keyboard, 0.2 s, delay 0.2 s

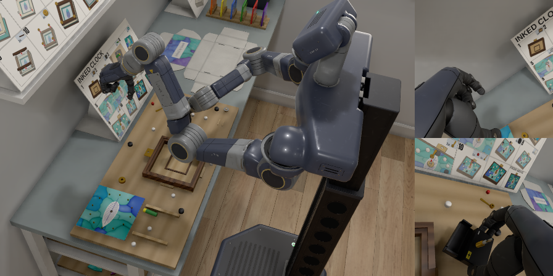R -20 1248 1211, 0 100 1, -58 -1 81, 53, tips 15 12 124, 24 80 125, 6 79 125, -10 41 57, -22 41 52. L -212 941 1024, 0 100 0, 95 0 -31, 41, tips 15 -9 124, 15 -85 126, 6 -43 75, -10 -40 66, -22 -39 60. Base. Camera 1330, 5 74 67, 100 -6 0

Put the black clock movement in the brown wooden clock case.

R> a1 s14 q11 x14
